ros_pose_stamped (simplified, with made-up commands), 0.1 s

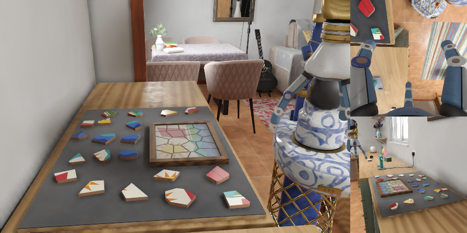R 464 -35 196, 0 0 -100, 0 100 0, 142, tips 0 -82 147, 71 41 147, -71 41 147. Base. Camera 1016 -91 407, -85 -37 -37, -39 92 0
pose: {position: {x: 0.4636, y: -0.0347, z: 0.1961}, orientation: {x: 0.000, y: 1.000, z: 0.000, w: 0.000}}
gripper: {position: 0.1421}
thumb: {thumb_x: 0.0000, thumb_y: -0.0818, thumb_z: 0.1467}
index: {index_x: 0.0707, index_y: 0.0408, index_z: 0.1467}
middle: {middle_x: -0.0707, middle_y: 0.0408, middle_z: 0.1467}
base: {forward: 0.0000, left: 0.0000, turn_left: 0.000}

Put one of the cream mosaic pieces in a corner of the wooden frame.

pose: {position: {x: 0.4636, y: -0.0346, z: 0.1961}, orientation: {x: 0.000, y: 1.000, z: 0.000, w: 0.000}}
base: {forward: 0.0341, left: -0.0397, turn_left: 0.000}
